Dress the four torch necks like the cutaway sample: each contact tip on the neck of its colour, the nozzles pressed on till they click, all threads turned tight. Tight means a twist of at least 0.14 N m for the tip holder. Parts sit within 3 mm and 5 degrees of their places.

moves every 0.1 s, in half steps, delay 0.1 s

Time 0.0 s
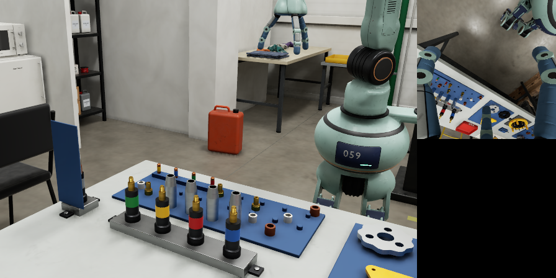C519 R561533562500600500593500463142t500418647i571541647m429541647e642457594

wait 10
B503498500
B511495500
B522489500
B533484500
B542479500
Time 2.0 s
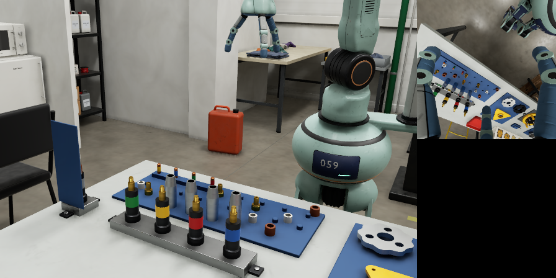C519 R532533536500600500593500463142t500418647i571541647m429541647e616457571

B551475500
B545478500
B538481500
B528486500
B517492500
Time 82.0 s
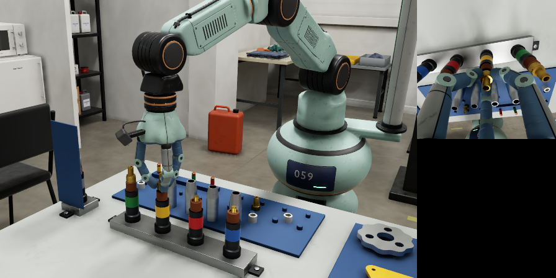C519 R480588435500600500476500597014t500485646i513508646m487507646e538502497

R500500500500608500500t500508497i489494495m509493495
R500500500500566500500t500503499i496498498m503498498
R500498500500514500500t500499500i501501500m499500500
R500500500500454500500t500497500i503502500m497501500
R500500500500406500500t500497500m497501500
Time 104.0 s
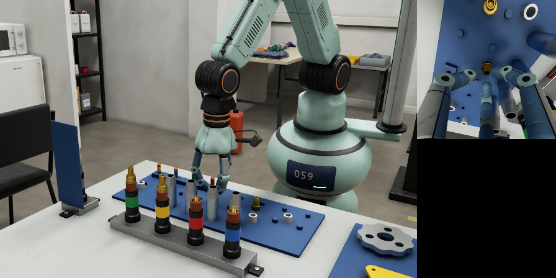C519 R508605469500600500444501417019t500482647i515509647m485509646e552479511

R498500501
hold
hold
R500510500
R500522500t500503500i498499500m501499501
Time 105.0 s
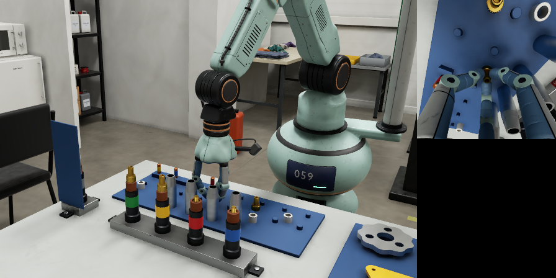C519 R508610469500600500445500416009t500489647i511507647m489507647e550481509

Rt500505497i493496496m506496496
Rt500509494i488493492m511494492
Rt500508496i490494494m511494494
hold
R501492502
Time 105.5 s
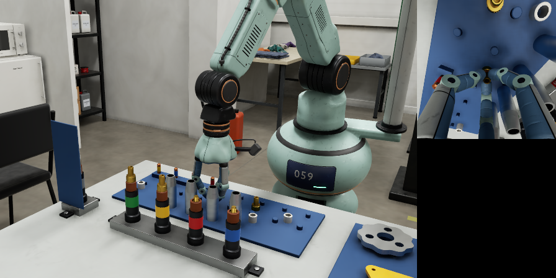C519 R508610469500600500445500416007t500490646i510506646m489506646e550481509

R501482502500498500500
R500464500500478500500i491495495
R500444500500448500500
R499434496500426500500
R498430488500416500500t500509496i489495494m512493493
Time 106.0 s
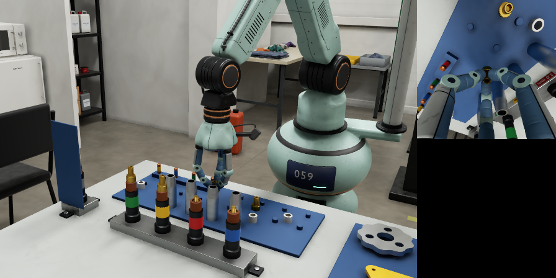C519 R508600469500600499469499405007t500490646i510506646m489506647e553478512

R494436471502408499500t500510495i487494493m513493492
R489446449503400500500i487493492m514492491
R485460435500396500500i487493492
R483466426500392500500
R483472423500390500500m514492492
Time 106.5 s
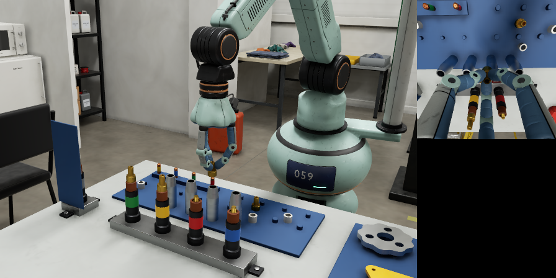C519 R505585457500600500558500418006t500490646i510506646m490506646e556476513

R485476422500390500500
R482482422498394501500
R481486420497396500500
R483492426499402498500
R485498432498406501500
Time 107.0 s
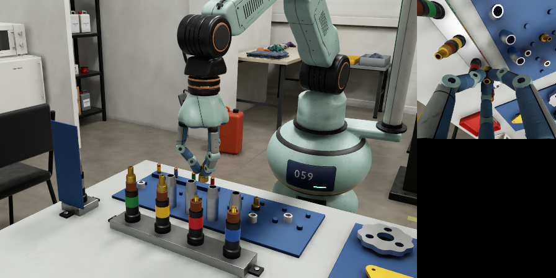C519 R500580435501600500600499505006t500490646i510506646m489506646e551487501

R490504446498412501500
R493508469498424501500
R497508487498450501500
R499502496500478500500
R500500500499496498500t500508496i490496495m512494494
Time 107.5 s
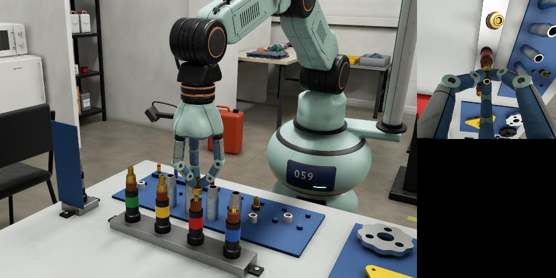C519 R498581425500600500576500566006t500490646i509506646m489506646e548497494

Rt500507496i491497495m510494494
hold
R500500500i491496496m511494494
R497504500
R497508500
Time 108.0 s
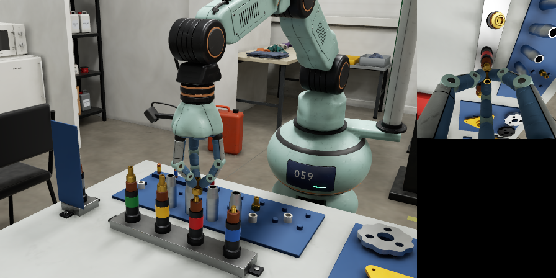C519 R498581425500600500575500566007t500490646i510507646m489506647e547497494

R499510498
R500510500
R500510500
Ri490495494m511495494
R500500500t500508496i488494493m513494493
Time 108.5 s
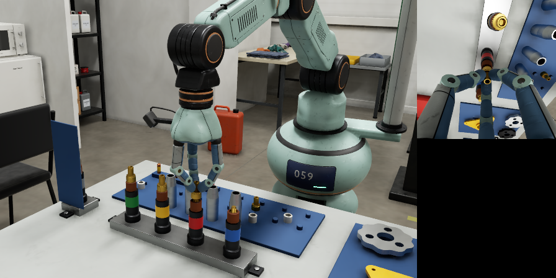C519 R497583425500600500575500566007t500490646i510507647m489506646e547498493

Rt500509496i488493493
Rm513493492
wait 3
R502500499500550500500t500507496i490495494m511495494
R501500502500598500500t500507497i491495495
R501500502500614500500t500507496i489496494
R501500502500616500500t500508496i487496494m511492493
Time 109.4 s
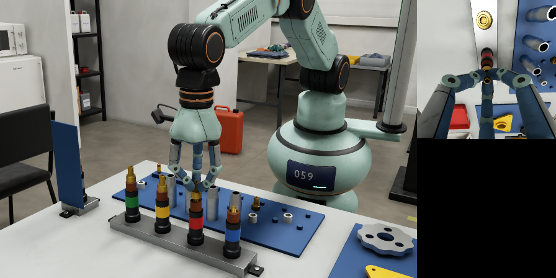C519 R497583425500600500594500534006t500490646i511505646m490507646e547498494

R501500502500616500500t500510495i486496493m513491492
R503500500502620499500i485496492
R502500499502618499500
R502502499500616500500
R503500500500616500500
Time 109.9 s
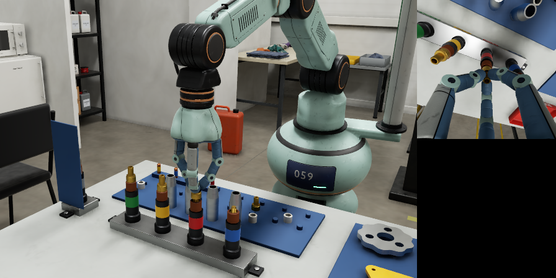C519 R498583425500600500572500430006t500490646i510505646m490506646e547497494

R502500499500618500500
R502500499500618500500
R502500499500618500500
R502500499500618500500
R500500497499618498500
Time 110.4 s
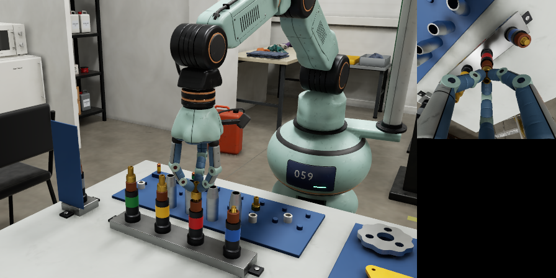C519 R498583425500600500469500405006t500490646i510505646m490506646e547497494

R500500497499616498500
R500500497500618500500
R500502497500618500500
R500500497500618500500
R500500497500616500500i486497493m514491491
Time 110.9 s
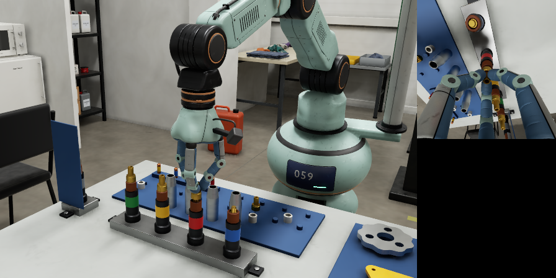C519 R498584425500600500401500486006t500490646i509505646m489506646e547498493

R500502497500616500500
R499500498500618500500
R499500498500618500500
R500500500500618500500
R500500500500618500500
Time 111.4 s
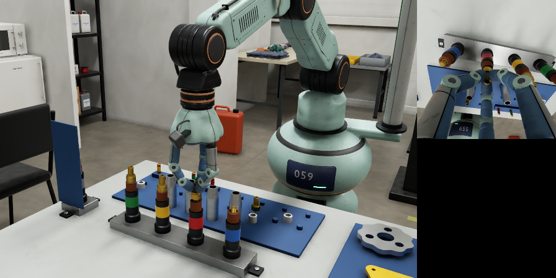C519 R498584425500600500444500583006t500491646i509507646m489507647e547498493

R500500500500616500500
R500500500500610500500t500507497i489496495m511493494
R500500500500568500500t500502499i496499498m504497498
R501500502500512500500t500499500i501501500m499500500
R501502502500454500500t500497500i502502500m497501500
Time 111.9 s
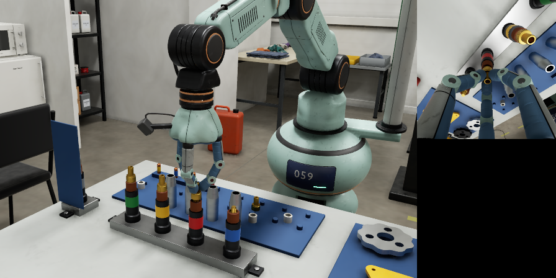C519 R497584425500600500535500594007t500491646i510507647m489507647e547498493

R500502500500406500500t500495500i504503500m495502500
R500500500500386500500t500490500i507504500m492504500
R501500502500382500500t500492500i505502500m496503500
R501500502500382500500
R500500500500382500500t500499500
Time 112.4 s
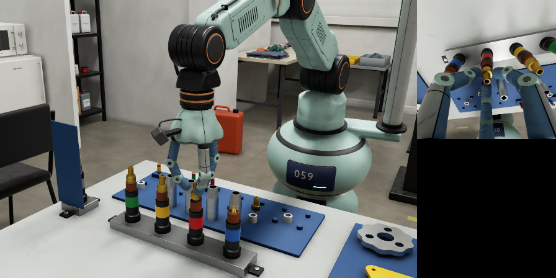C519 R498584425500600500457500590023t500481647i516510647m483510647e547498493

R500502500500382500500
R500504500500384500500
R500504500500382500500
R500504500500382500500
R500504500500384500500
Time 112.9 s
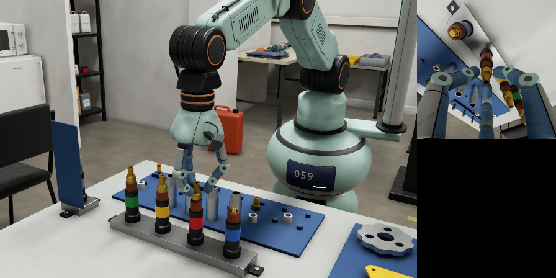C519 R498584425500600500400500501024t500480647i517510647m483511647e547498493

R500504500500384500500
R501504502500382500500
R501504502500382500500
R500504500500382500500
R499504498500384500500
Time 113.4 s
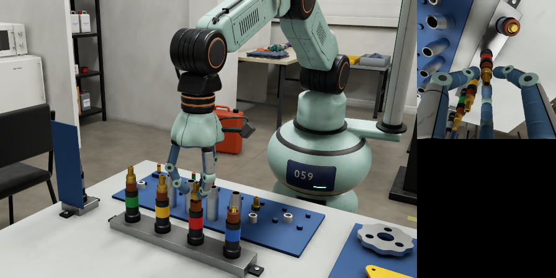C519 R498585425500600500456500410024t500480647i517510647m483511647e547498493

R499504498500384500500
R500504500500384500500
R500504500500382500500
R500504500500382500500
R500504500500384500500
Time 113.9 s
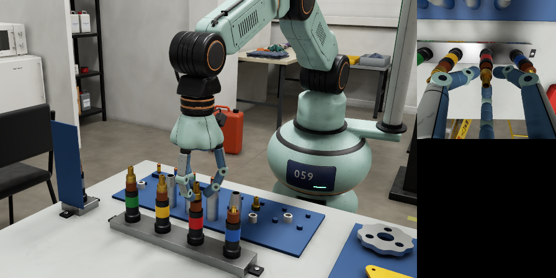C519 R498587425500600500561500420024t500480647i517510647m483511647e547498493

R500504500500382500500
R500502500500384500500
R500502500498382501500t500505500i496497500m504497500
R500500500498382501500
R500500500500392500500t500505500i496497500m504497500
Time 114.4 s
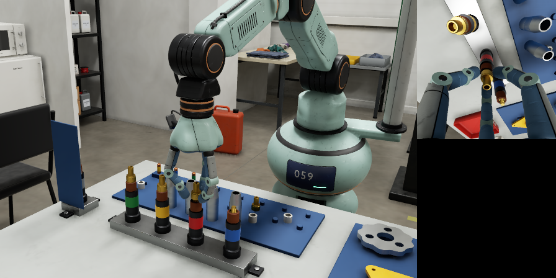C519 R498588425500600500598500520023t500481647i516510647m483510647e547499493

R500500500500432500500t500505500i500499500m505497500
Rt500500499m503499500
Rt500504498i493495497m506497497
R500500500500500500500t500508496i488493494m510495494
Rt500509496i488493494
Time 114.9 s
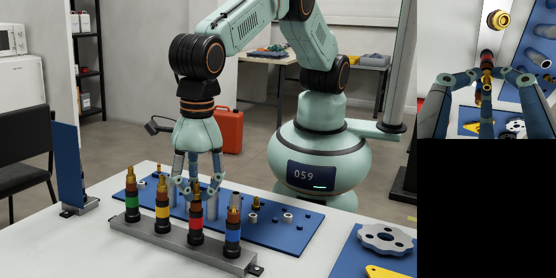C519 R498588425500600500576500565016t500484647i515509647m487507647e547499493

R500500500500508500500
R500500500500550500500
R500498500500594500500
R500500500500614500500m509494495
R500500500500616500500t500509496i487493493m511493494
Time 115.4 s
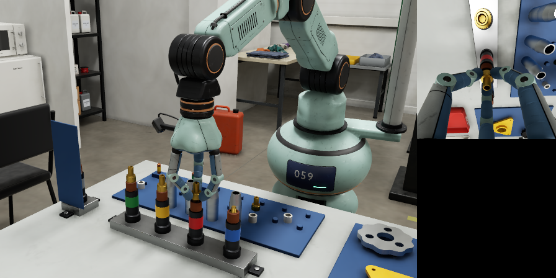C519 R498588425500600500594500534014t500485646i514507647m488508646e547499493

R500498500500618500500t500510495i485493492m512492493
R500500500502618499500t500511495
R500500500502616499500
R500498500500618500500
R500498500500618500500m513492492
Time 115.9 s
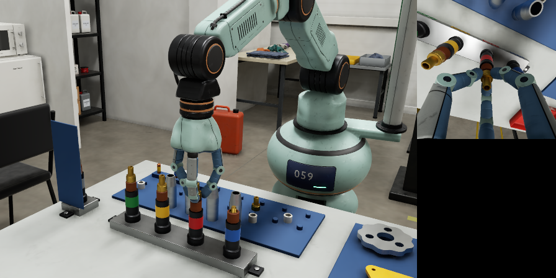C519 R498588425500600500572500430014t500485646i514508647m488507646e546499493

R502500499500616500500
R502500499500616500500
R502498499500618500500
R502500499500618500500
R502500499500618500500
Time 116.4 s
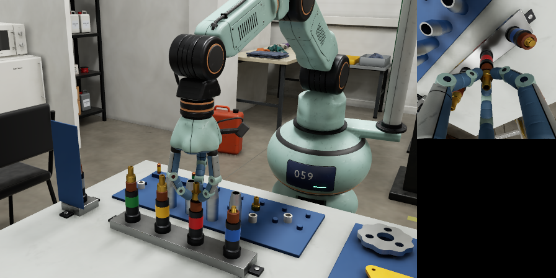C519 R498588425500600500469500405014t500485647i513507647m488507646e547499493

R502498499500618500500
R500500500500618500500
R500500500500618500500
R502498499500618500500
R500498497498616501500
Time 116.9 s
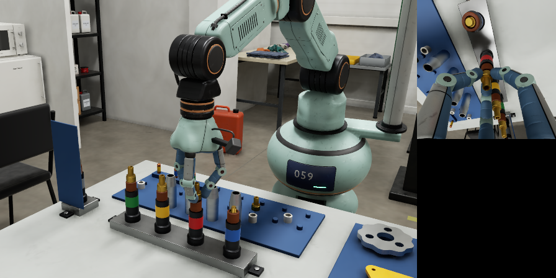C519 R498588425500600501401500486014t500485646i513508647m487507646e547499493

R499500498498616501500
R500500500500618500500
R500500500500618500500
R499498498500618500500
R500498500500618500500
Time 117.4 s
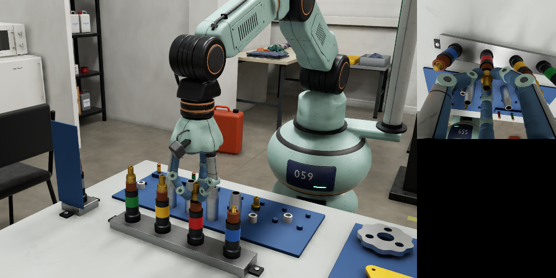C519 R498588425500600500444500583014t500485646i513508647m487507646e547499493

R500500500500618500500
R500500500500610500500t500508496i489494494m510494494
R500498500500568500500t500503499i496498498m503498498
R500498500500514500500t500499500i501501500m499501500
R500500500500452500500t500497500i502502500m497501500
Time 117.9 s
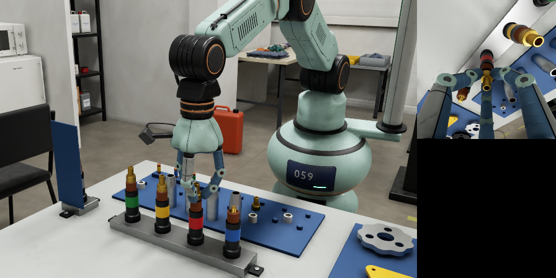C519 R498588425500600500535500594015t500485647i514508647m487508646e547499493

R500500500500406500500t500496500i503502500m497502500
R500500500500386500500
R500500500500384500500
R500500500500384500500
R500500500500384500500m499500500
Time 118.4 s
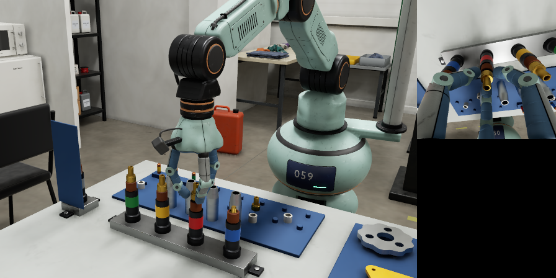C519 R498588425500600500457500590023t500481647i517510647m484510647e547499493

R500500500500382500500
R500500500500380500500t500499500
R500500500500382500500
R500500500500382500500
R500500500500384500500
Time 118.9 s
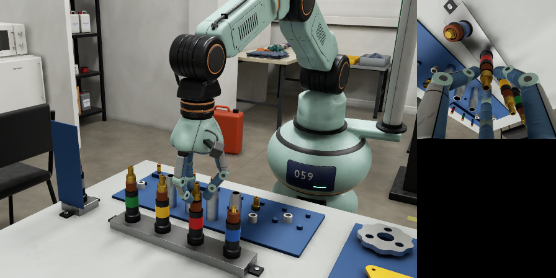C519 R498588425500600500400500501024t500480647i517511647m483510647e547499493

R500500500500384500500
R500500500500384500500
R500500500500384500500
R500500500500382500500
R500500500502382499500
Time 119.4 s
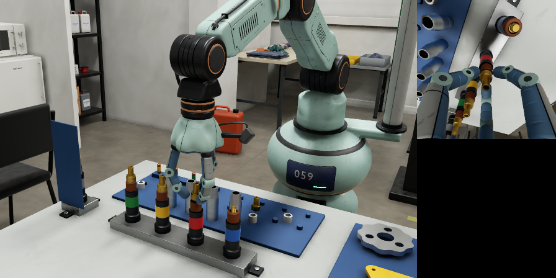C519 R498588425500600500454500411024t500480647i517511647m483510647e547499493

R500500500502384499500
R500500500500384500500
R500500500498384501500
R500500500500382500500
R500500500500382500500
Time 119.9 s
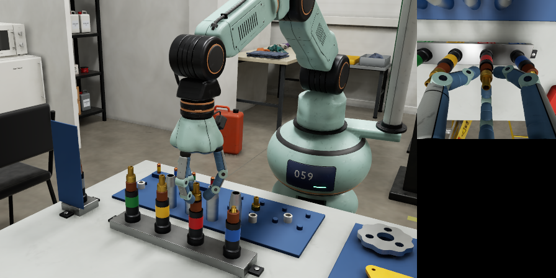C519 R498588425500600500560500420024t500480647i517511647m483510647e547499493

R500500500500382500500
R500500500500384500500
R500500500500384500500t500506500i495496500m504498500
R500500500500384500500
R500500500498392501500t500506500i495496500m504498500
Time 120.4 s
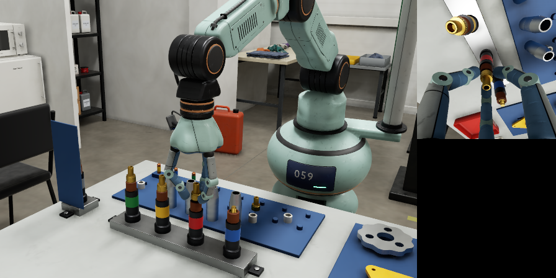C519 R498588425500600500598500519022t500481647i516510647m483510647e547499493

R500500500498434501500t500501499i499499499m505497500
R500500500500476500500t500504498i494497497m504498498
Rt500508496i489493494m509496495
Rt500509496i488492494m510495494
R500498500500510500500
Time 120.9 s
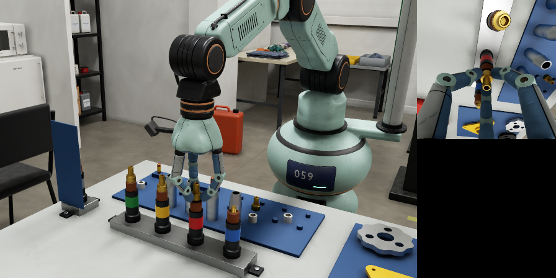C519 R498588425500600500575500566015t500485647i513508647m486507647e547499493

R500498500500550500500
R500500500500594500500
R500500500500614500500t500509496i488493493
R500498500500618500500t500510496i487493493m511494494
R500498500500616500500t500511495i485492492m512493493
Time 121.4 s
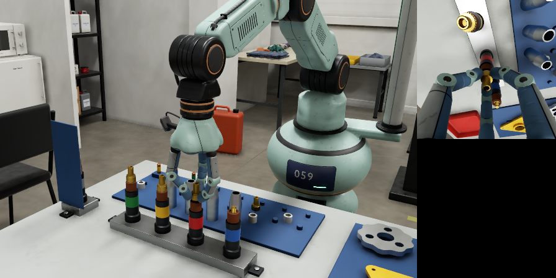C519 R498588425500600500599500512014t500485647i513507647m487508646e547499493

R500500500500616500500i485492491m513492492
R502500499500618500500
R502498499500618500500m512492493
R500498500500616500500
R500500500500618500500
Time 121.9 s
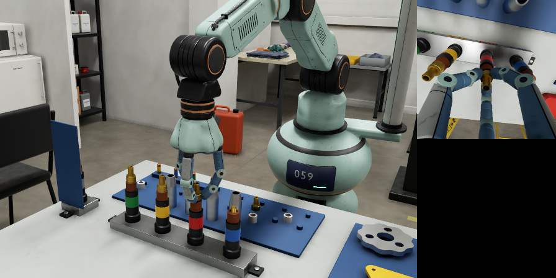C519 R498588425500600500555500416014t500485647i513507647m487507646e547499493

R500500500499618498500
R500498500499618498500
R500498500500620500500
R500500500500616500500
R500498500500618500500
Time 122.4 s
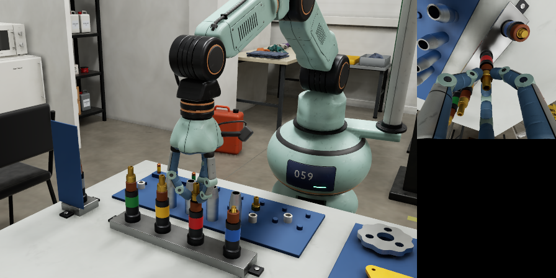C519 R498588425500600500449500414014t500485647i513507647m487507646e547499493

R500498500500618500500
R500500500500618500500
R500498500500616500500
R500498500500618500500
R500500500500620500500
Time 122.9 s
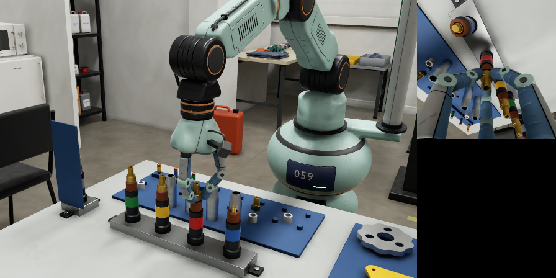C519 R498588425500600500400500508014t500485647i513507647m487507646e547499493

R500498500500618500500
R500498500500618500500
R500500500500616500500
R500498500500616500500
R500498500501618502500
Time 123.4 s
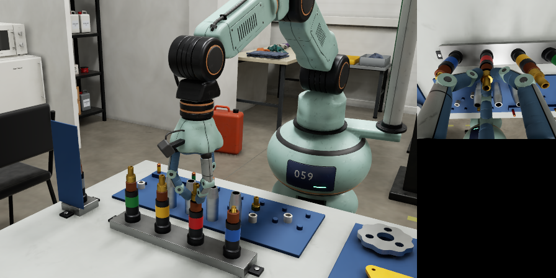C519 R498588425501600500464500593014t500485647i513507647m487507646e546499493

R500498500501608502500t500509496i489494494m510495495
R500498500500566500500t500503498i496498498m503498498
R500498500500514500500t500499500i501500500m499500500
R500500500500454500500t500497500i502501500m497501500
R500500500500406500500t500496500i503502500m497502500
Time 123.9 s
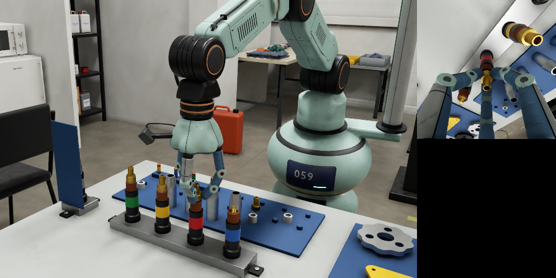C519 R498588425500600500535500594016t500484647i514508647m486508647e547499493

R500500500500384500500
R500500500500382500500i502501500
R500500500500382500500t500499500
R500500500500384500500
R500500500500382500500
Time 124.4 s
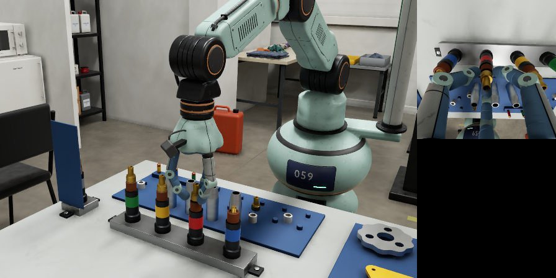C519 R498588425500600500439500579023t500480647i517510647m483510647e547499493

R500500500500384500500i500500499
R500500500500384500500
R500500500500384500500
R500500500500382500500
R500500500502384499500
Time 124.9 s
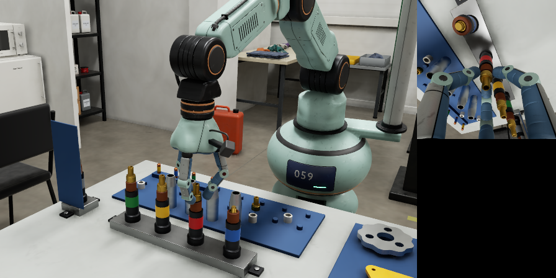C519 R498588425499600500402499479023t500480647i517510646m483510647e547499493

R500500500502384499500
R500500500500384500500
R500500500500382500500
R500500500500382500500
R500500500500382500500
